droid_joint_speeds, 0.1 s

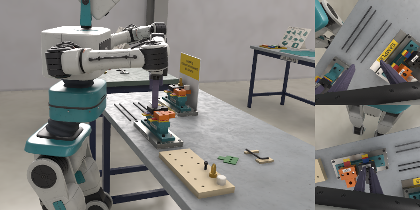R joints 97 6 -87 102 -83 93 -89, 345 48 125, 0 0 -100, -10 99 0, 12. L joints 100 71 -83 130 -77 100 -137, 330 280 152, 0 0 -100, 30 95 0, 87. Torso joints 366. Base. Camera 455 -1417 546, -6 96 -28, 100 8 5

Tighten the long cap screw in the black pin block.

[0.09, -0.01, -0.09, -0.03, 0.08, -0.08, 2.20, 1.00, 0.00, -0.01, 0.00, -0.01, 0.00, 0.00, 0.00, 0.32, -0.001, 0.000, 0.000, 0.00]
